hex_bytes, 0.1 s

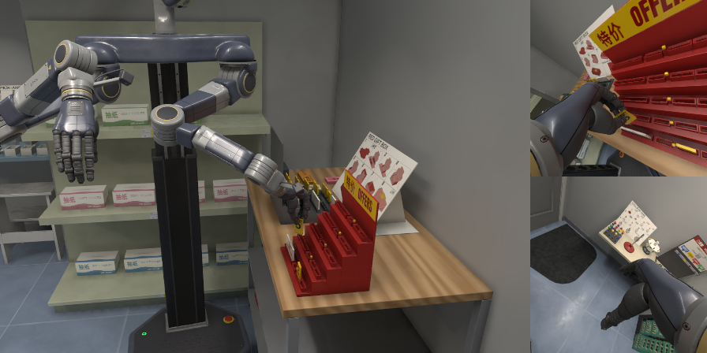R -365 286 817, 0 100 0, 25 0 -97, 96, tips 15 -12 123, 21 106 124, 4 106 125, -13 107 122, -28 104 102. L 102 549 1101, 11 99 10, -68 15 -71, 1, tips 15 -38 124, 24 -54 125, 7 -53 125, -10 -42 56, -22 -41 51. Base. Camera 700, 0 35 94, 100 -1 0

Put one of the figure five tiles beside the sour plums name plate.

8008008008008008000008008008008008008008008008008008008008008008008658728437FD835956FFF800800800800800800800800800800800800800800800800800800
